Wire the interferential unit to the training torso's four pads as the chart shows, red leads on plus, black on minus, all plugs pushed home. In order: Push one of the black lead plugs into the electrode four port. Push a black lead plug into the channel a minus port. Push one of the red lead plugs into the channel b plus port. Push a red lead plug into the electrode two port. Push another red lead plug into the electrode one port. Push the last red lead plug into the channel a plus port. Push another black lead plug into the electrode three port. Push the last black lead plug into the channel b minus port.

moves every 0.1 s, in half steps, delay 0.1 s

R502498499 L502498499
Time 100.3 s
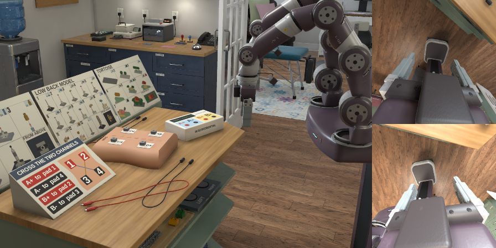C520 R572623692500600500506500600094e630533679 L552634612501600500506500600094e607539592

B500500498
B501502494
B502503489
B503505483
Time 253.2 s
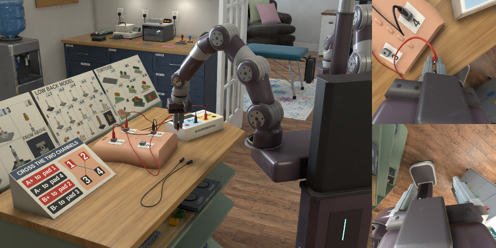C520 R654641707500600500597500524094e659549648 L493669692494596526598501520012e534565643

L539492630538500506500
L535494627537500507500
L530498612529502506500
L525502592525502506500
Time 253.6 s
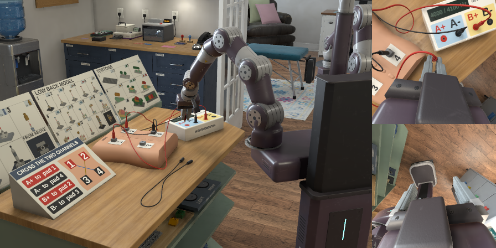C520 R654641707500600500597500524094e659549648 L501669720489587549598500520012e537569650

L517508563517500503500
L512512539510500502500
L508508521
hold
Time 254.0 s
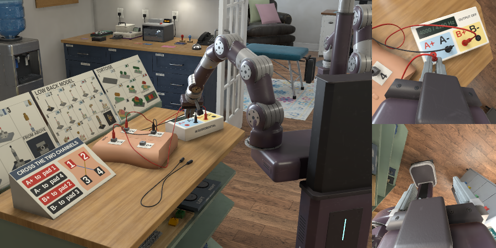C520 R654641706500600500597500524094e659549648 L504672732488581557598500520012e539576656

hold
hold
L500500500
L499502503
L499504507
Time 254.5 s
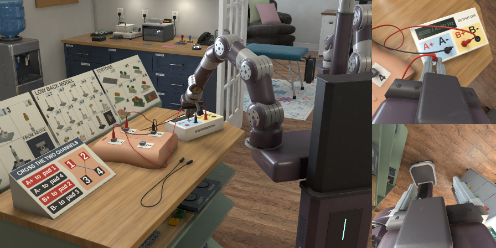C520 R654641706500600500597500524094e659549648 L504672732488581557598500520012e539577657

L496510511
L495516512
L496520511
L499520507
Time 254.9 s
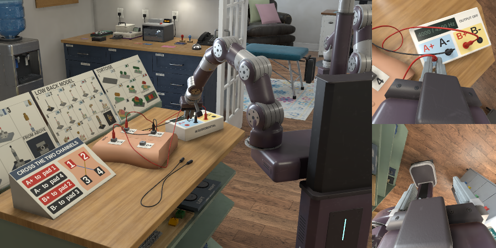C520 R654641707500600500597500524094e659549648 L503675735488581557598500520012e538579659

L499518503
L500512500e498512505
L502510499e498508505
L502508499e497506504
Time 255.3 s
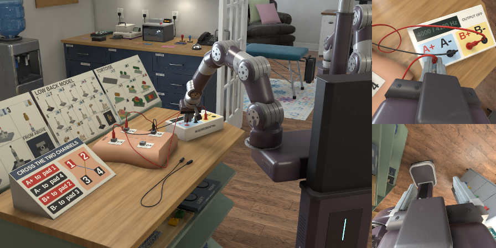C520 R654641707500600500597500524094e659549648 L503679736488581557598500520012e537583661

L501508497e497508504
L501508497e496506502
hold
hold
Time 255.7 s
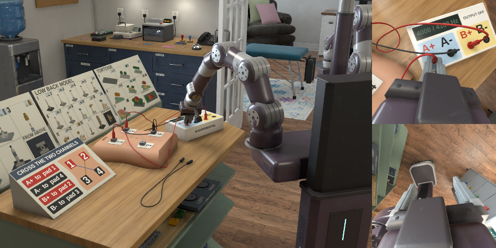C520 R654641706500600500597500524094e659549648 L503680736488581558598500520012e536584661

hold
L500512500
L500518500
L500522500
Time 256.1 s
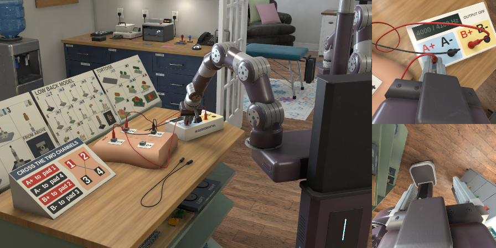C520 R654641706500600500597500524094e659549648 L503681736488581558598500520012e536584661

L500524500
L500524500
hold
hold
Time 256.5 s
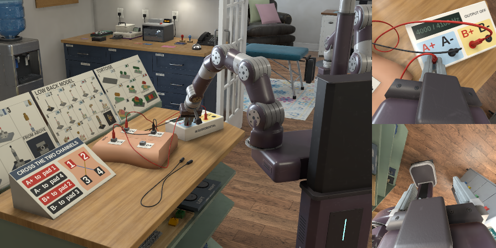C520 R654641706500600500597500524094e659549648 L503682736488580559598500520012e536586661

L502506499497500499500
L502498499
L502496499
hold
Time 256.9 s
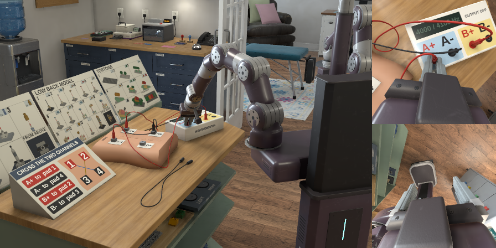C520 R653641707500600500597500524094e659549648 L503682736488581557598500520012e536586661

hold
L502498499
L502500499500500500518
hold
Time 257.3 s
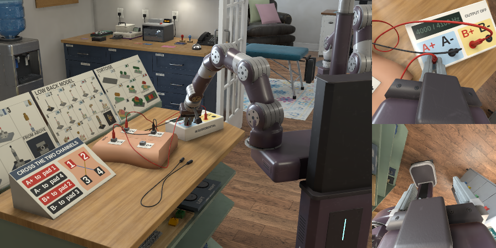C520 R654641706500600500597500524094e659549647 L503682736488581558598500520017e536585661

hold
hold
L501496493
L507484472
L510472448496500500500
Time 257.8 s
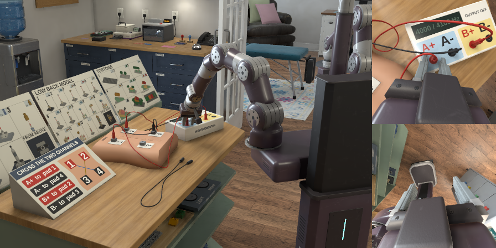C520 R654641707500600500597500524094e659549647 L503682736488581557598500520030e536585661

L515464435490500498500
L515464435485500496500
L511474455482500495500
L506486475482500495500
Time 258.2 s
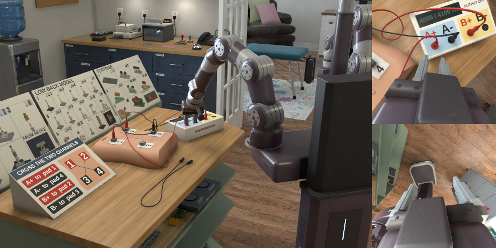C520 R654641706500600500597500524094e659549648 L506676724489584553598500520030e539575654

L506494484482500495500
L506492484480500496500
L506488479478500495500
L506486475474500493500
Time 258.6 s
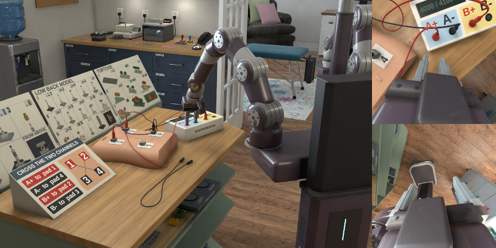C520 R654641707500600500597500524094e659549648 L506673720492591541598500520030e538569656

L507482468464500491500
L508476463456498492500
L506470457456498492500
L504470454464496491500
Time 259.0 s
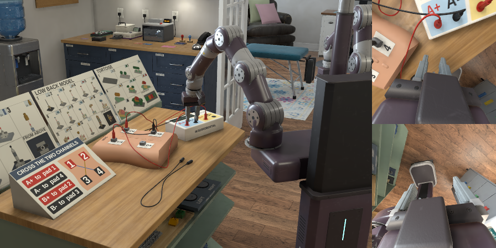C520 R654641706500600500597500524094e659549648 L508669714497598517598500520030e539568658

L500480449480482485500
L494494447491464482500
L492504451498454479500
L492508455500450478500
